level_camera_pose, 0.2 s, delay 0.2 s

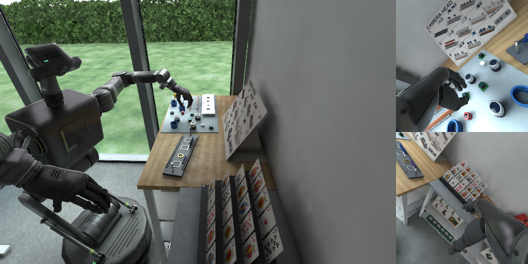R -298 421 324, 1 100 0, 99 -1 16, 96, tips 15 -12 123, 21 106 124, 4 106 125, -13 107 122, -28 104 102. L -92 560 1145, 12 99 -1, -98 12 14, 17, tips 15 -31 124, 24 -63 125, 6 -63 125, -10 -40 66, -21 -39 60. Base. Camera 654, -1 55 83, 100 3 0
R425605331501600500599499516096t500500500i500500500m500500500r500500500l500500500 L477640536512599499402512514017t500500500i500500500m500500500r500500500l500500500 B500500500

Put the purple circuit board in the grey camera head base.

L473642563509600500401509509017i500501500
